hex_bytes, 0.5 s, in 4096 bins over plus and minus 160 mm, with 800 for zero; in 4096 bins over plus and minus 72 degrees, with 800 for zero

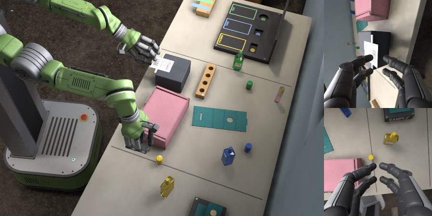R -58 1140 611, 23 97 -12, -44 0 -90, 5, tips 18 -10 146, 18 11 147, -18 11 146, -18 -11 147. L -35 1216 1047, 77 57 -28, -54 82 20, 22, tips 19 19 146, 18 -19 147, -18 -19 147, -18 19 147. Base. Camera 2094, 0 83 55, 100 0 0

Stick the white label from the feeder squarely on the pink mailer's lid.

7F78007FF800800800F4A8008008008008008008008008008008008007FD7CE84C800800800D958007E77FA80082B8008008297FF8007D77FF800800800
